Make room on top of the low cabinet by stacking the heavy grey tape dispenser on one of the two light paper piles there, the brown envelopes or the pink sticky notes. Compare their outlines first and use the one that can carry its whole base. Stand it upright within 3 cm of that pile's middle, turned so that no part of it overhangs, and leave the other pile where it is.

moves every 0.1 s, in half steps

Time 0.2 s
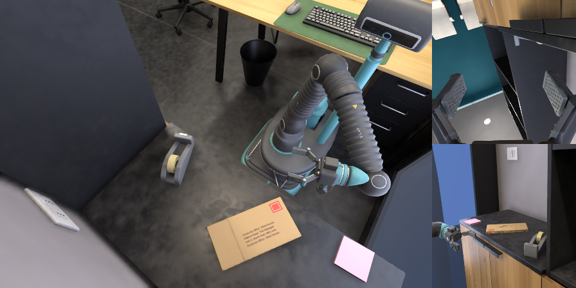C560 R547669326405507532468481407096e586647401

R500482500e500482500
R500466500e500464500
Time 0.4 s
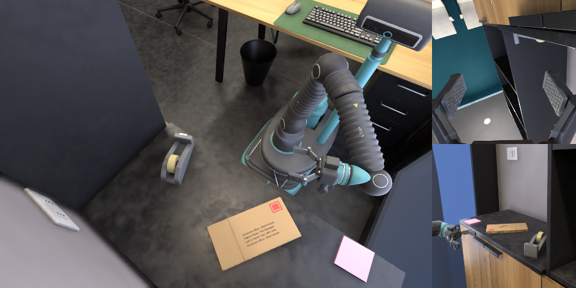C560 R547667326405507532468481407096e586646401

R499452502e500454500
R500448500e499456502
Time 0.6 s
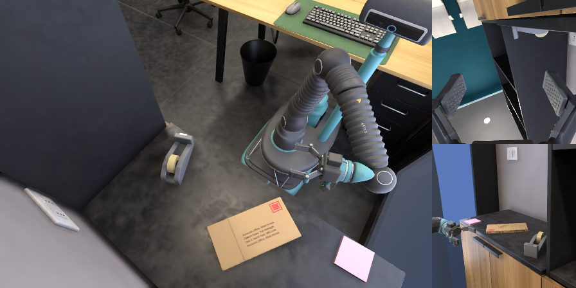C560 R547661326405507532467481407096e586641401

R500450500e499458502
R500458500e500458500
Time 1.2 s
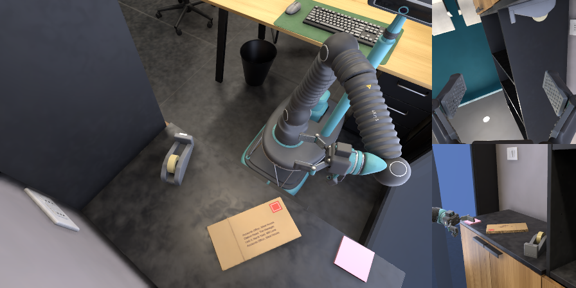C560 R547648326405507532467481407096e586628401

hold
hold
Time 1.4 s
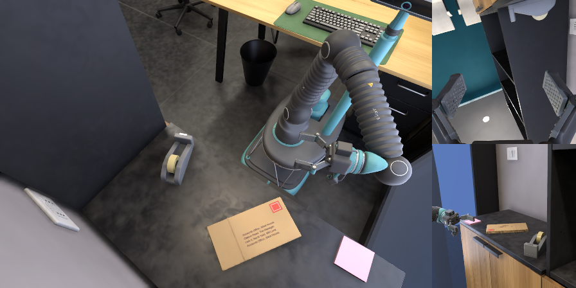C560 R547647326405507532468481407096e586625401

hold
hold
hold
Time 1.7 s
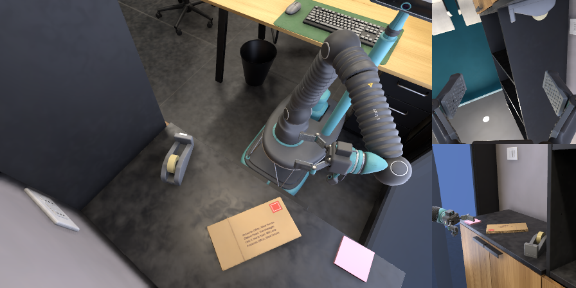C560 R547647326405507532468481407096e586625401

R490498502494502495500
R479496504487504490500
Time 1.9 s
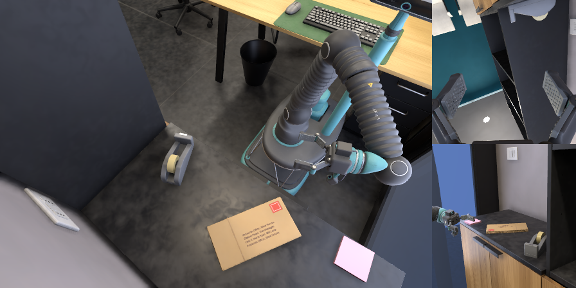C560 R546647326406509532467480408096e586625401

R458494505473508481500
R440494506461512474500
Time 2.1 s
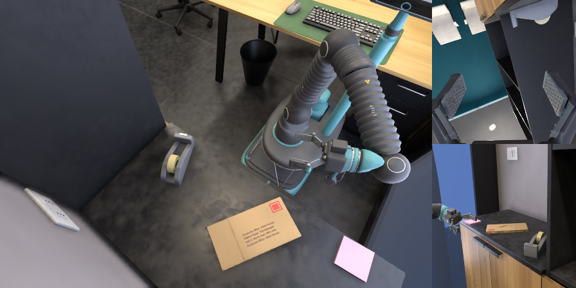C560 R542647326407517533463475411096e585625402

R423492510452518465500
R414492510449520462500
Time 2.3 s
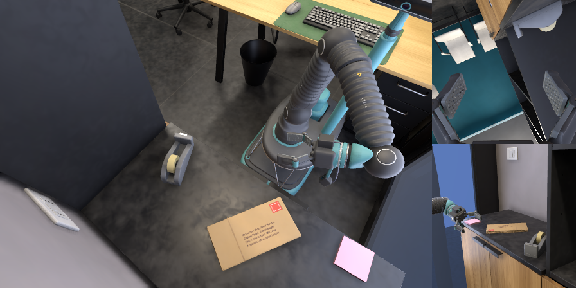C560 R537646327411529535457467416096e583625404

R413490509445520460500
R413490509445522462500
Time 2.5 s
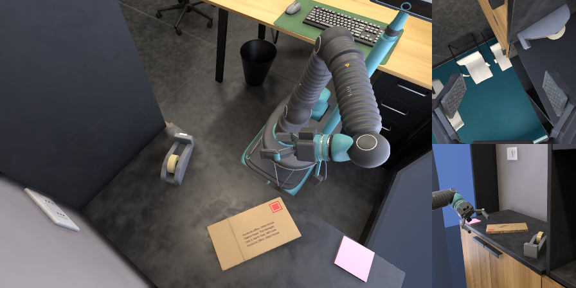C560 R528646328419547534446459427096e581624405

R413490509444524464500
R411492508444524464500
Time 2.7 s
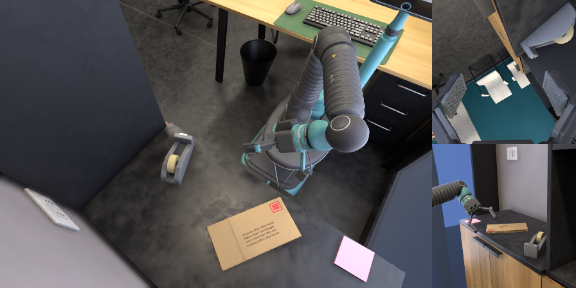C560 R516644329432568528431453445096e579624405

R411490508443524466500
R411492508442526468500
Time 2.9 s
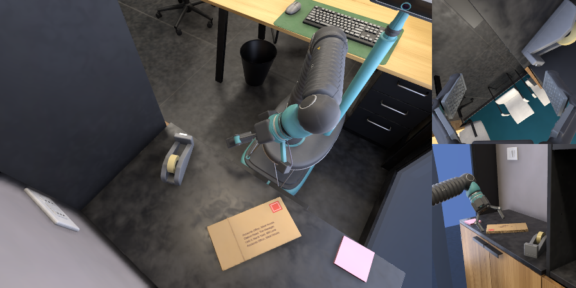C560 R507644330443580518421453462096e576625405

R411492508442528468500
R411494508444528468500
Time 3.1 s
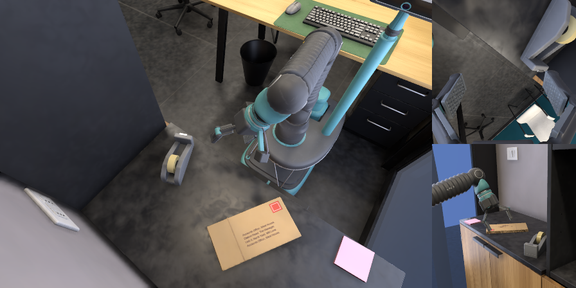C560 R498643331455589505412456480096e573625404

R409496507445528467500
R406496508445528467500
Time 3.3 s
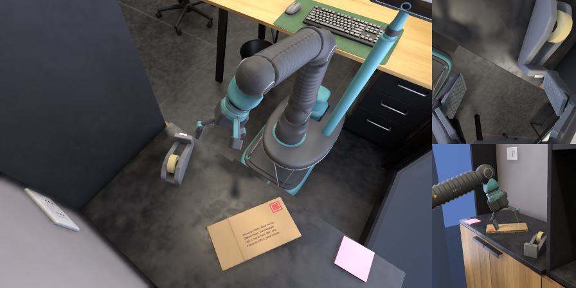C560 R491642332463593495408462493096e568626403

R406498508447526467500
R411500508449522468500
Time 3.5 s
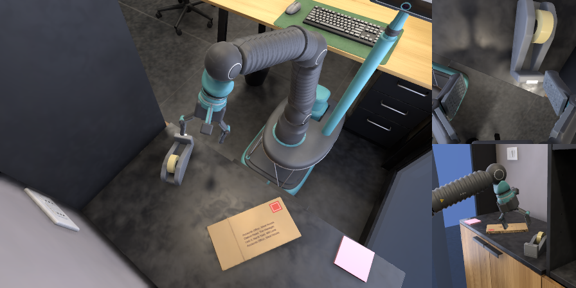C560 R478642333475594476403477512096e562627403

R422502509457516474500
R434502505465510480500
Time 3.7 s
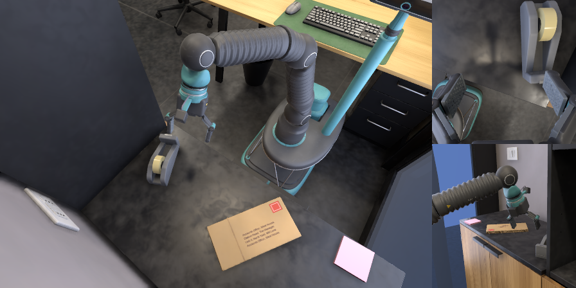C560 R470642335483591462403490521096e555629403

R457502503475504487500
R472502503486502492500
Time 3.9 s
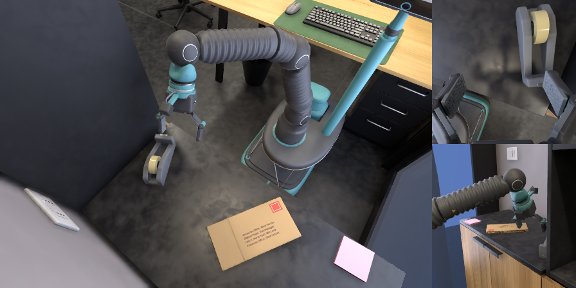C560 R464642335487588454403498524096e551630403

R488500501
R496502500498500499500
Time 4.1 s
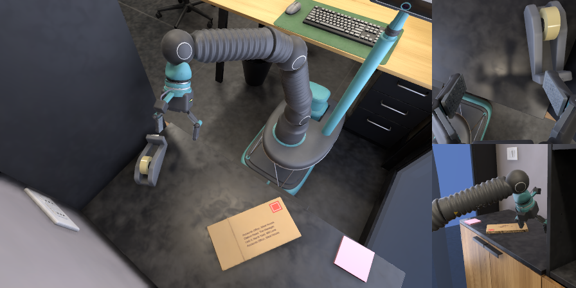C560 R463642335488587452403500524096e549630403

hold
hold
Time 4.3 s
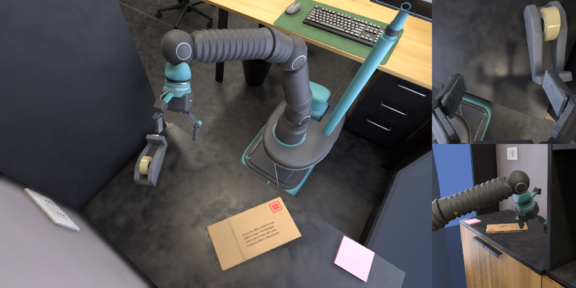C560 R463643335488586451403500524096e549630403

hold
R491500491501500503500
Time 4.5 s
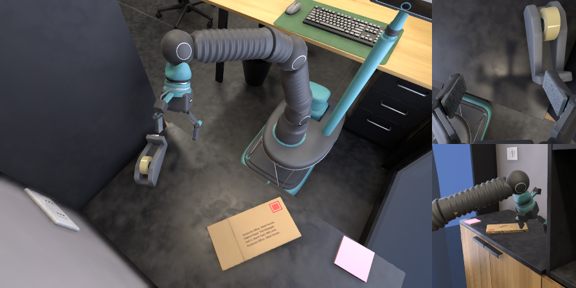C560 R463643335488586451403500524096e549630403

R480502482504500506500
R464504468508498512500
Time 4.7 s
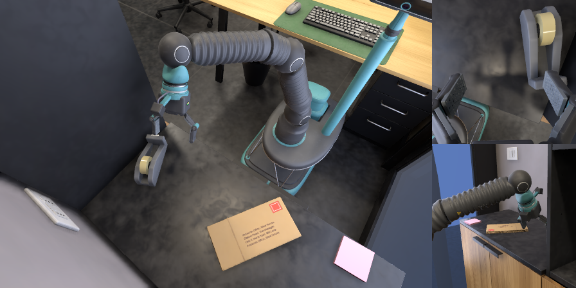C560 R461643333486587452403498524096e548631402

R450504460509498515500
R442508454511498516500
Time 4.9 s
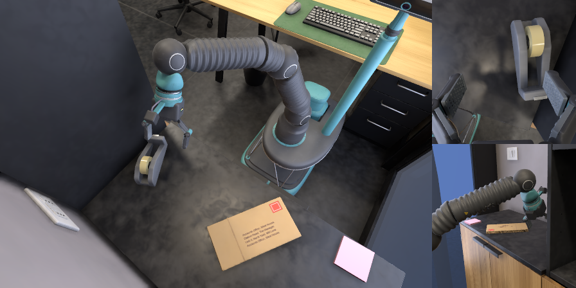C560 R454643328481588456403491523096e543634398

R442512454511498516500
R445522456510496513500
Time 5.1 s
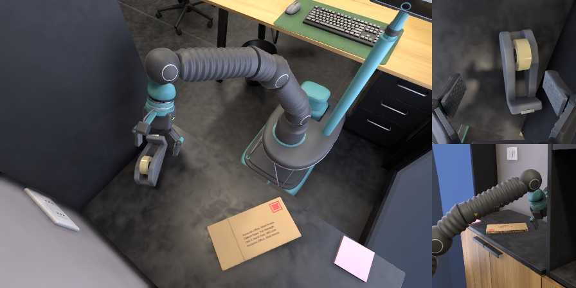C560 R448645324477588459404484521096e536639392

R450532460510498507500
R462546472507498499500
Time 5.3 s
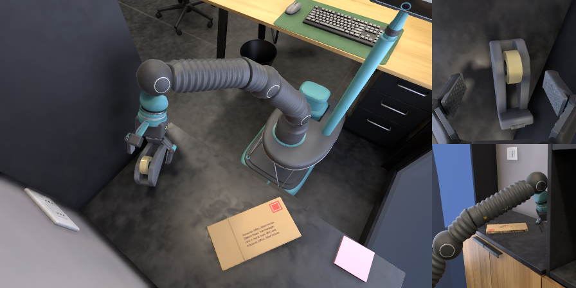C560 R443649320476590463404482520096e529645387

R477554483506500492500
R489550495504500486500
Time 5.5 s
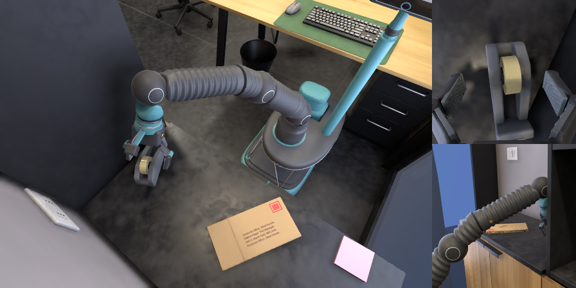C560 R441654319479591464403486519096e526648384

R495548498504500486500
R501538503501502487500
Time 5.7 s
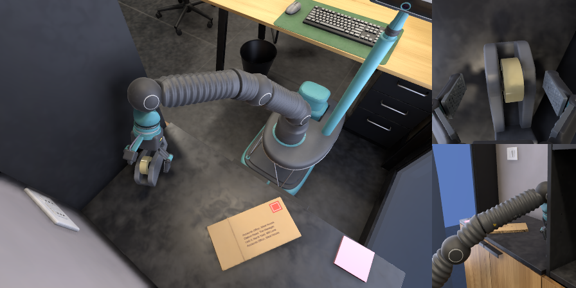C560 R441659319484592465402490519096e524650384

R504530502500502489460
R503520503501500492460
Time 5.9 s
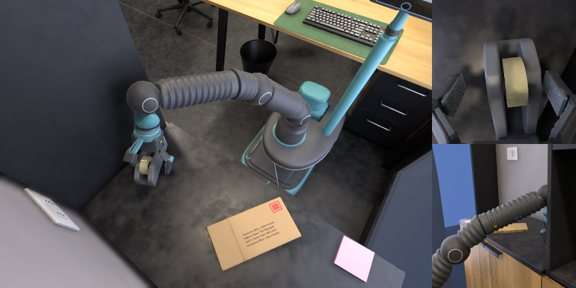C560 R441662319487593465402494520096e524650384

R502512501502500496460
R502504501
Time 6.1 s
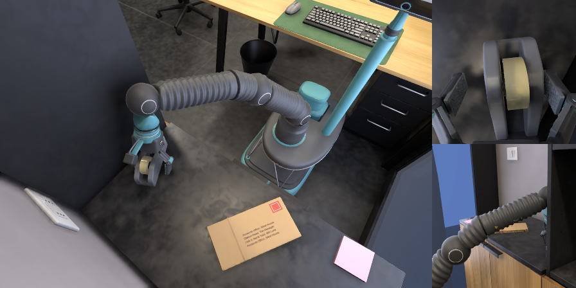C560 R442663319488593466402495520086e523650384

R502502501500500500460
R500502500500500500460
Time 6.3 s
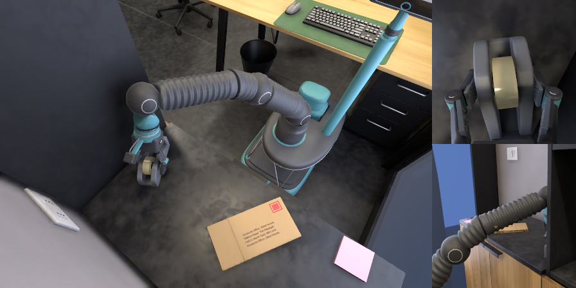C560 R441663319488593466402494520061e523650384

R503504499501500498460
R501504498501500498490
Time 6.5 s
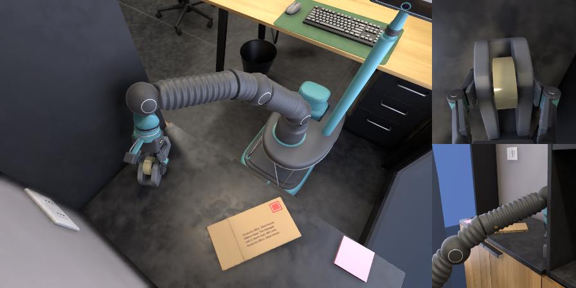C560 R442663319488593466402495520060e523650384

R501504498500500500490
R499504497500502500490
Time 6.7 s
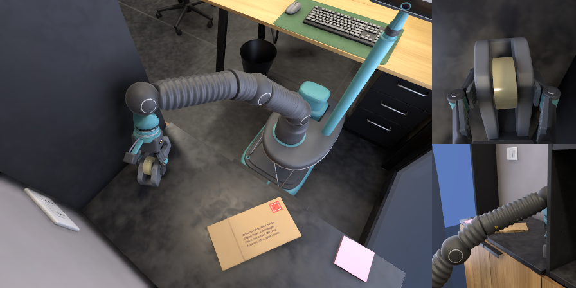C560 R442663319489593465402495519059e523650384

hold
hold
hold
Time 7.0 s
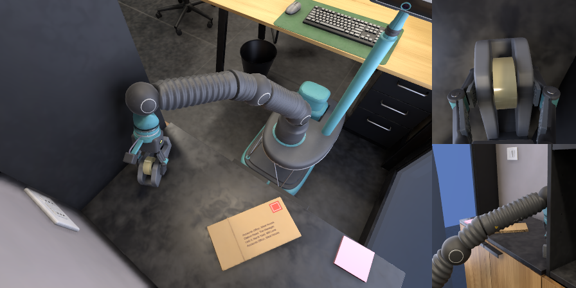C560 R442663319489593465402496520059e523650384

R503496499
R509488500
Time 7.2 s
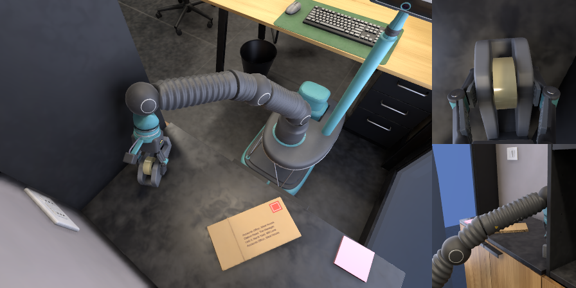C560 R442663319489593466402496520059e523650384

R520474500
R533458499
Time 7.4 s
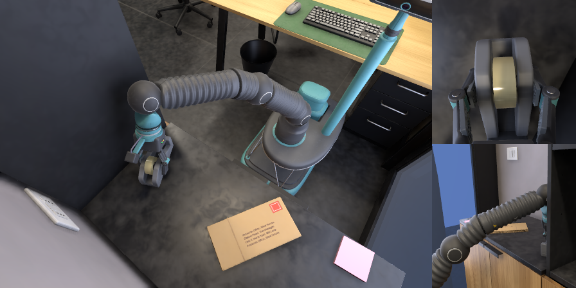C560 R444660319488593465402495520058e524649384

R551452488500504500500
R568452476500512500500
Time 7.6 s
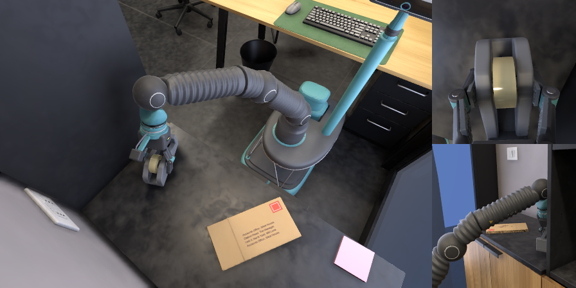C560 R450655317488593465403496523058e527647384

R583466462502524501500
R589480452500532500500
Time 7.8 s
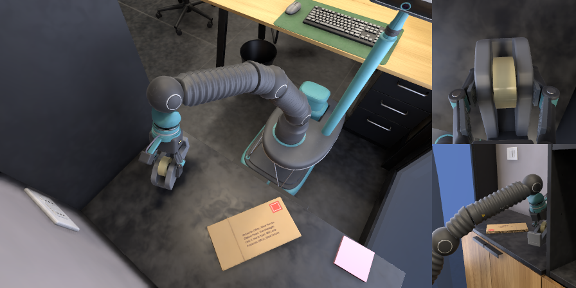C560 R458653313484593467405495532058e534643384

R593494443501538498500
R591496444501540498500
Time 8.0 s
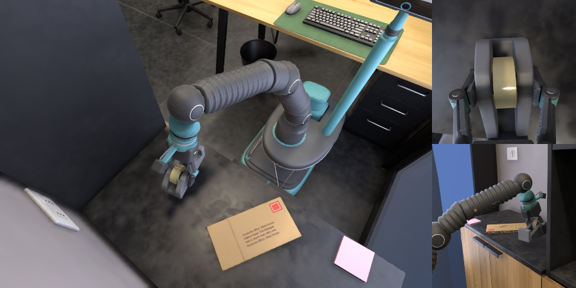C560 R468653306480593470411496545058e543638384

R590498442501540498500
R589498443498540499500
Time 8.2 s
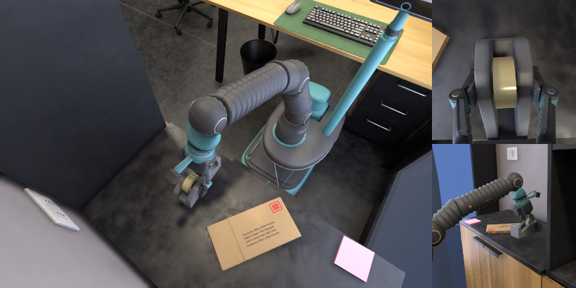C560 R477653300476593473419496558058e549636383

R590500442499540497500
R590498442499540497500
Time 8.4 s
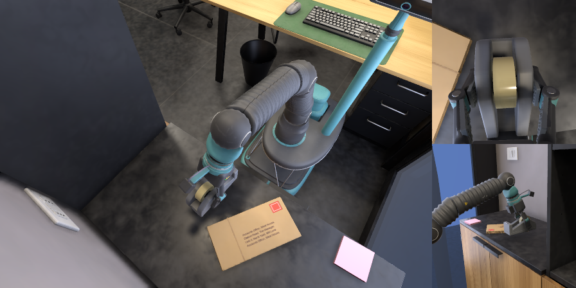C560 R486653294472593476428496569058e554635381

R587502438499540497500
R585502437498540499500
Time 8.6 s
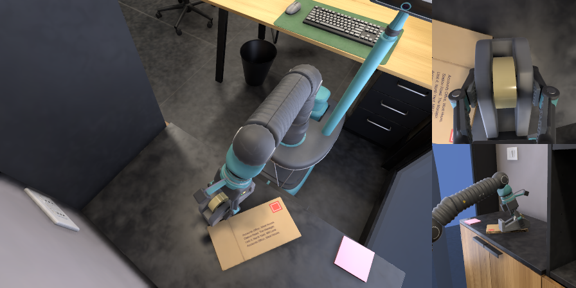C560 R495653287469593480439497579058e557636377

R573502439498538499500
R563502443499534497500
